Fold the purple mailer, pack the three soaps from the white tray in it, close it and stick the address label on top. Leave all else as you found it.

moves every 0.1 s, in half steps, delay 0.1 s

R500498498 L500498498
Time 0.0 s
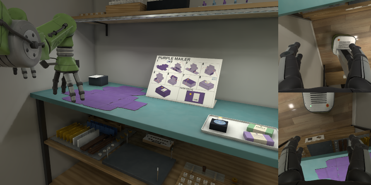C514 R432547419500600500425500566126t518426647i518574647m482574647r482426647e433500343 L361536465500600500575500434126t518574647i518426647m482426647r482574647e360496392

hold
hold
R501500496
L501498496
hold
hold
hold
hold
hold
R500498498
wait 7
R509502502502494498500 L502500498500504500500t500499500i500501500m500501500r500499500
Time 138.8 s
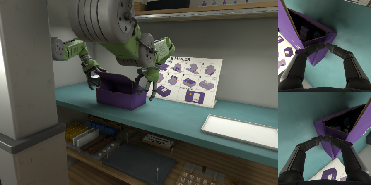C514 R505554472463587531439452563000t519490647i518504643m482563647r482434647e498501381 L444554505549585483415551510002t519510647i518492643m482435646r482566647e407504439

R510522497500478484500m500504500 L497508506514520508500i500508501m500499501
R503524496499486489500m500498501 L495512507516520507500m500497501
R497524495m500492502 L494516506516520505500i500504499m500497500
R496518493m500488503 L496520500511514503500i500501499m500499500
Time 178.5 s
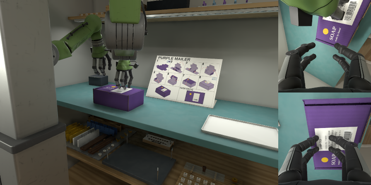C514 R481554494501600502450502414025t518478647i518519647m482519647r482475648e487500416 L450532502511594532469534411050t519533646i518467647m482467647r482533646e410507422

R478508455r500506500 L436488533501534506500
R479508457r500507499 L439490531504534507500
R482508462r500507499 L441492530504534507500
R485504469r500507498 L444492531504534507500
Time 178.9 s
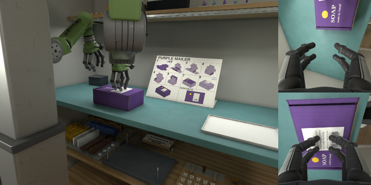C514 R476554486501600503449503414023t518480647i518519647m482519647r482476648e485503409 L436529511513595528447531421050t519533646i518467647m482467647r482533646e409506428

R497490481r500508498 L445492533504532507500
R508478498 L446492530504530507500
R524474519r500502500 L466494517502520504500
R537484534r500498500
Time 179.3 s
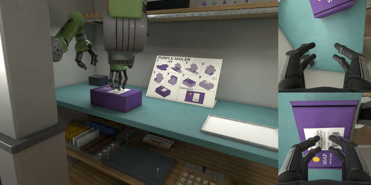C514 R475552483501600502450502414023t518480646i518519647m482519647r482483646e485502406 L424528519516595527428530438050t519533646i518467647m482467647r482533646e407505434

R542496539 L500498496501500502500
R539506538r500498500
R524518523
R510526506
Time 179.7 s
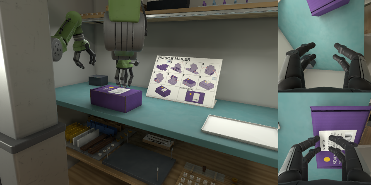C514 R483551492501600501450501414023t518481646i518519647m482519647r482482646e488499415 L422528519516595527426529440050t519533646i518467647m482467647r482533646e407505435

R495518487
R486506471
R479506457
R476506452t500502500m500502501
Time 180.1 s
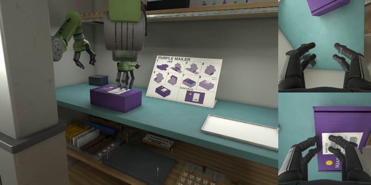C514 R483554491501600502450502414023t518479647i518519646m482518646r482481646e488501413 L422528519516595527426529440050t519533646i518467647m482467647r482533646e407505435

R476506452
R477504458t500503500
R485486472t500504500
R494468485t500504499m500502500
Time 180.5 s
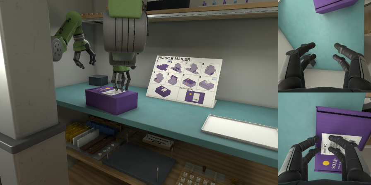C514 R478554482501600502450503414024t518479647i518519646m482518647r482481646e486504405 L422528519516595527426529440050t519533646i518467647m482467647r482533646e407505435

R500472496t500501499
R501490497m500500499
Rt500499500m500499500
hold
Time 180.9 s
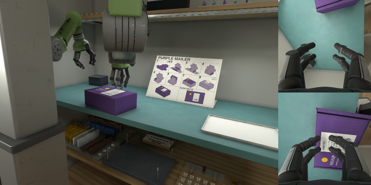C514 R477550481501600501450502414021t518482646i518519646m482520647r482481646e486502404 L422528519516595527426529440050t519533646i518467647m482467647r482533646e407505435

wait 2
R501498497 L502498495
hold
R504498498
hold
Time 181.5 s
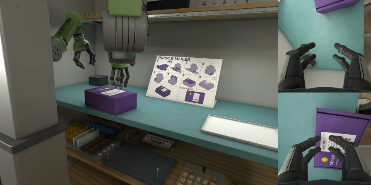C514 R477550481501600501450502414021t518482646i518519646m482519647r482481646e486502404 L423528519516595527426529440050t519533646i518467647m482467647r482533646e407505435

hold
hold
R479498482501506502500 L500496496
R458498469499512503500
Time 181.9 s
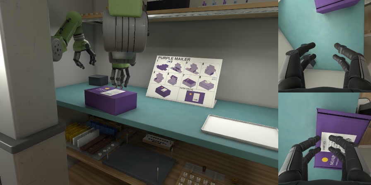C514 R477549480501600501449502414021t518482646i518519646m482519647r482481646e486502405 L423528519516595527426529440050t519533646i518467647m482467647r482533646e407505435

R449498462498516501500 L500498496
R450500463498516501500
R456510465498512501500
R465520469498508501500
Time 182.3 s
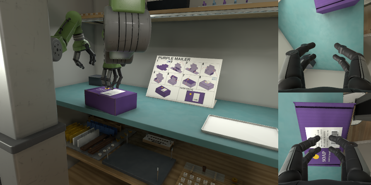C514 R466550473500600501440501420022t518482646i518519646m482519647r482481646e484501399 L422527519516595527426529440050t519533646i518467647m482467647r482533646e407505434

R482526480e496518489
R496526493500502500500e501518497
R505514504e501508506
R510504510e501500511
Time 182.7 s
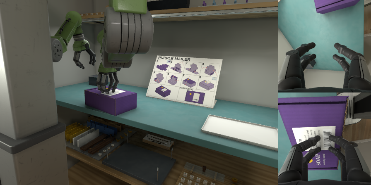C514 R463554470500600500437500422021t518482646i518519646m482519647r482482646e483504396 L423527519516595527426529440050t519533646i518467647m482467647r482533646e407505435

R520504519t500498501r500499501e502502517 Le500498500
R525504525i500499500
R526504527t500497501r500498501
R525500525
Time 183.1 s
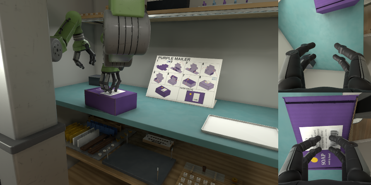C514 R466554475500600500437500422020t518483646i518519647m482519647r482483646e483504400 L422527519516595527426529440050t519533646i518467647m482467647r482533646e407505435

R517482514t500495502r500496502
R508466502
R504470498t500499500r500499500
Rt500501499
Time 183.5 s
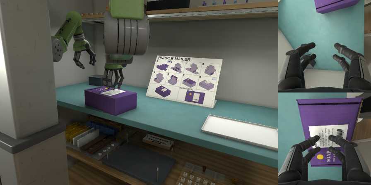C514 R469550478500600500438500422024t518479647i518519646m482519647r482480647e484501403 L423528519516595527426529440050t519533646i518467647m482467647r482533646e407505435

Rt500502499r500501499
hold
hold
hold
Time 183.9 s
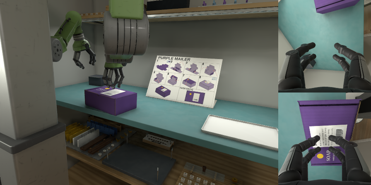C514 R469549478500600500438500422022t518481647i518519646m482519647r482481647e484501403 L422527519516595527426529440050t519533646i518467647m482467647r482533646e407505435

R498498471
R494498448
R491508443
R490520453
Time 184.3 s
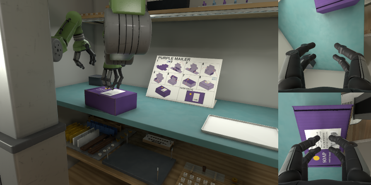C514 R468550470500600501437501422022t518481647i518519646m482519647r482481647e484503395 L422527519516595527426529440050t519533646i518467647m482467647r482533646e407505435

R494526473498500501500
R501526493
R507516508
R513506516
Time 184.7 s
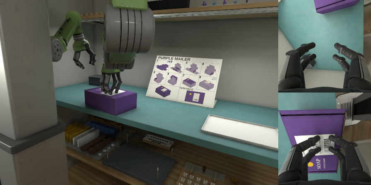C514 R467554467500600500437500422020t519482646i518519646m482519647r482482646e485505393 L423527519516595527426529440050t519533646i518467647m482467647r482533646e407505435

R524504523t500498501
R532504533r500498501
R535504538t500497501r500497501
R533502535t500496502
